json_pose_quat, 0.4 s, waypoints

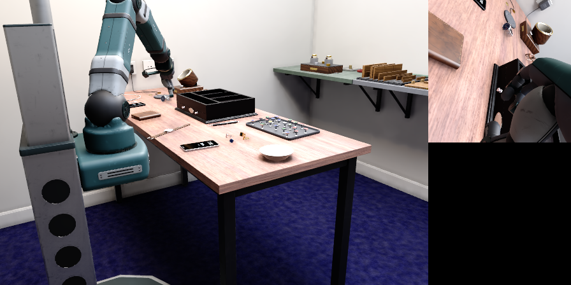R 415 522 110, 25 -4 -97, 30 95 4, 22, tips 17 22 107, 16 73 108, 6 44 74. Base. Camera -80 -1011 419, 39 87 -31, 91 -42 -3
{"arm": {"position": [0.415, 0.522, 0.110], "rotation": [0.125, 0.151, 0.981, 0.001], "gripper": 0.022, "thumb": [0.017, 0.022, 0.107], "index": [0.016, 0.073, 0.108], "middle": [0.006, 0.044, 0.074]}, "base": [0.000, 0.000, 0.000]}

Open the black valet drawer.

{"arm": {"position": [0.450, 0.477, 0.112], "rotation": [0.223, 0.094, 0.970, 0.009], "gripper": 0.014, "thumb": [0.017, 0.025, 0.106], "index": [0.018, 0.065, 0.107], "middle": [0.006, 0.043, 0.074]}}
